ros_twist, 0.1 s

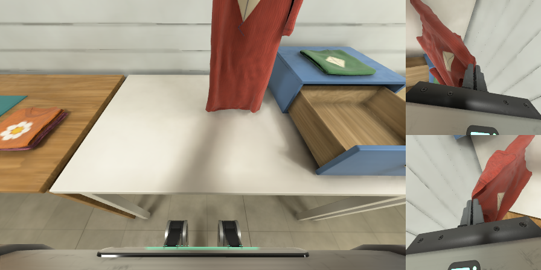R 573 -206 1277, 69 18 -71, -73 19 -66, 2. L 575 -42 1275, 68 -20 -71, 73 17 66, 3. Base. Head 0 52. Camera 116 0 1205, 62 0 -78, 0 -100 0

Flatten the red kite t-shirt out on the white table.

right_twist: {linear: {x: 0.000, y: 0.000, z: 0.000}, angular: {x: 0.00, y: 0.00, z: 0.00}}
right_gripper: {position: 0.002}
left_twist: {linear: {x: 0.000, y: 0.000, z: 0.000}, angular: {x: 0.00, y: 0.00, z: 0.00}}
left_gripper: {position: 0.002}
cmd_vel: {linear: {x: 0.000, y: 0.000}, angular: {z: 0.00}}
head: {pan: 0.00, tilt: 0.00}
